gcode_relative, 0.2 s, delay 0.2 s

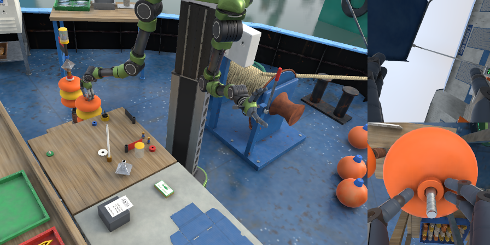R 100 -686 845, 2 -1 -100, 26 97 0, 47, tips 0 -32 145, 12 32 146, -12 32 146. L 402 523 1431, 59 55 59, 43 40 -81, 126, tips 0 75 145, 12 -74 147, -12 -74 147. Base. Camera 1544 608 2178, -73 -28 -63, -43 90 10

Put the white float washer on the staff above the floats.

T1 G91 G1 X0.0 Y0.1 Z10.3 A0.0 B0.0 C0.0 S51.8
